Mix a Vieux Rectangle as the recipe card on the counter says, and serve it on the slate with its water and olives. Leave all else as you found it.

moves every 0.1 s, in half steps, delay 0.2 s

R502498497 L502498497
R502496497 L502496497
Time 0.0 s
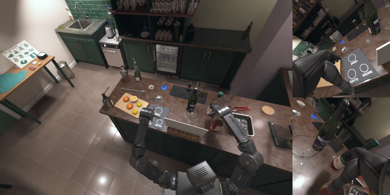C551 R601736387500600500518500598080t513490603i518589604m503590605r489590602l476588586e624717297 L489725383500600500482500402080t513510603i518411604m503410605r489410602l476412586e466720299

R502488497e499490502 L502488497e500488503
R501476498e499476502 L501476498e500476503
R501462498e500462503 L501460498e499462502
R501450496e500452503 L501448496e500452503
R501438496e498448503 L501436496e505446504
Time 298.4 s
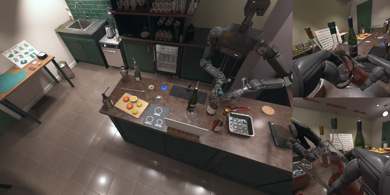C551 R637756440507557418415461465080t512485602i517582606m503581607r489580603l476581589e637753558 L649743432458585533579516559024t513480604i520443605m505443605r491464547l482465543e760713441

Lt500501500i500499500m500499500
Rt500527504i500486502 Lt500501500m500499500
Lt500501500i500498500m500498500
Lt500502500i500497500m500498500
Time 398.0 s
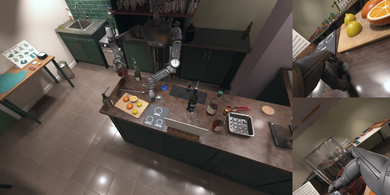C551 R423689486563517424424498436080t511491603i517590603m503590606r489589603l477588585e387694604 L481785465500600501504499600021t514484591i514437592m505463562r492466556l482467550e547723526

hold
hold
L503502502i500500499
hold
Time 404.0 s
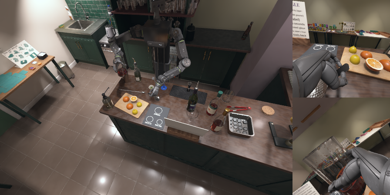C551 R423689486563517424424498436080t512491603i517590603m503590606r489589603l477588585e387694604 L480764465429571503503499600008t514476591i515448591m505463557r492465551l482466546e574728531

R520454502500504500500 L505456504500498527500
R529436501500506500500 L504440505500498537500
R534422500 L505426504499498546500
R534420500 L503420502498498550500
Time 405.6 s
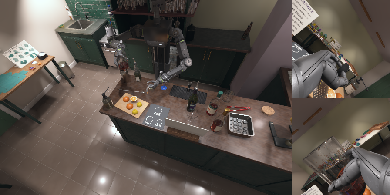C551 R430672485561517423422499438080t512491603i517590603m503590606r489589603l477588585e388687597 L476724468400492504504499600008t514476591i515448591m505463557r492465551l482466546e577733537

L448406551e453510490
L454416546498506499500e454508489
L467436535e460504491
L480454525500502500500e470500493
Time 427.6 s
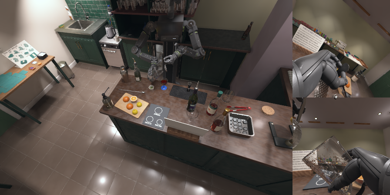C551 R497733509528542414430448452080t513491603i517590603m503590606r489589603l477588585e445729609 L521688500402520502502500600008t514476591i515447591m505463557r492465551l482466546e617721559

R527456537501502431500e528536520 L535442493500506517500
R521462532500502438500e540548527 L522460496501504513500
R511470525500502453500e540544527 L513478499500502507500
R506478519499502467500e532534521
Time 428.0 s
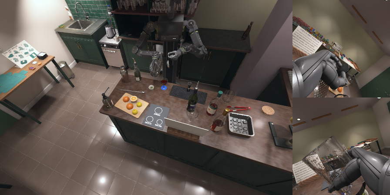C551 R502724516542528413414480452080t512491603i517590603m503590606r489589603l477588585e449734613 L528676498400508505505500600008t514476591i515447591m505463557r492465551l482466546e620717558

R502486511e519518511 L502494504
hold
hold
hold
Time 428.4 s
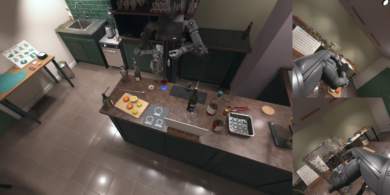C551 R503720518545520413412496453080t512491603i517590603m503590606r489589603l477588585e453739616 L529674498400505506506500600008t514476591i515447591m505463557r492465551l482466546e620717558

hold
hold
hold
hold
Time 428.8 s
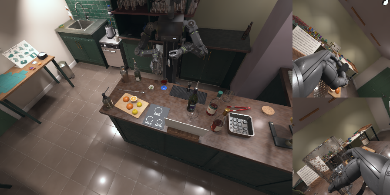C551 R503720518545519413412497453080t512491603i517590603m503590606r489589603l477588585e453739616 L529674498400505506506500600008t514476591i515447591m505463557r492465551l482466546e620717558

hold
B500503499
B500508497
Rt501537500r500489502 B501514495
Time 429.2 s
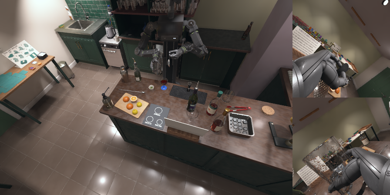C551 R503720518545519413412497453080t512491603i517590603m503590606r489589603l477588585e454739616 L529674498400505506506500600008t514476591i515447591m505463557r492465551l482466546e621717558

R508496503500500500500 B501520494
B501527492
B501533490
B502538488
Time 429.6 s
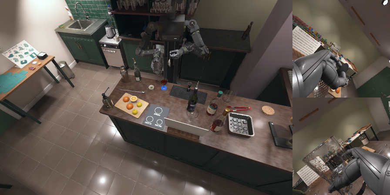C551 R507720517544519412411497455080t512491603i517590603m503590606r489589603l477588585e461739616 L532674497400506507507500600008t514476591i515447591m505463557r492465551l482466546e627717555

Lt501497499 B502542486
B502547485
B503552484
B503556482
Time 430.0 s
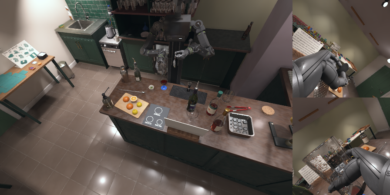C551 R519720515541519411409497458080t512491603i517590603m503590606r489589603l477588585e477739615 L544674493401506511511500599008t514476591i515448591m505463557r492465551l482466546e640717548

R506496502 B503559481
B503562480
B504564479
B504566478
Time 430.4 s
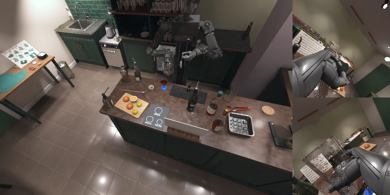C551 R536720511536519409407497463080t512491603i517590603m503590606r489589603l477588585e500739613 L559674488401506516516500599008t514476591i515448591m505463557r492465551l482466546e659717536

B504568478
B504569478
B504569478
B503568479
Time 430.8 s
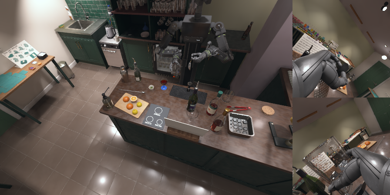C551 R554720505530519407405497469080t512491603i517590603m503590606r489589603l477588585e525739609 L576674480403506523523500597008t514476591i515448591m505463557r492465551l482466546e679717522

B503568479
B504566479
B504564479
B503561480
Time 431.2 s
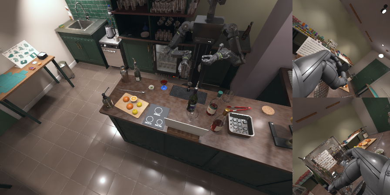C551 R574720498524519405403497475080t512491603i517590603m503590606r489589603l477588585e551739603 L594674472404505529529500596008t514476591i515448591m505463557r492465551l482466546e699717507

B503558481
B503555483
B502551484
B502546485
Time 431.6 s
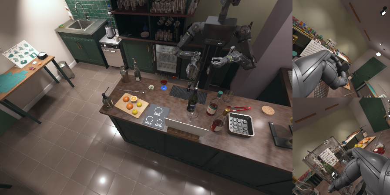C551 R590720490518519404402497481080t512491603i517590603m503590606r489589603l477588585e573739597 L609674463406505534534500594008t514476591i515448591m505463557r492465551l482466546e715717492

B502541487
B502536488
B501531490
B501525492
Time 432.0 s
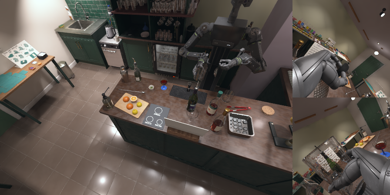C551 R602720483514519403401497485080t512491603i517590603m503590606r489589603l477588585e588739592 L620674456408505538538500592008t514476591i515448591m505463557r492465551l482466546e727717482

B501519494
B501512496
B500506498
hold
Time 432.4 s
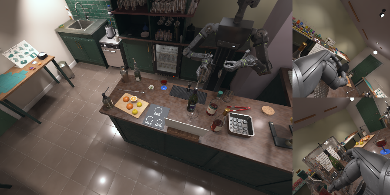C551 R608720480512519403401497487080t512491603i517590603m503590606r489589603l477588585e596739589 L625674452409505540540500591008t514476591i515448591m505463557r492465551l482466546e732717476

hold
hold
hold
hold
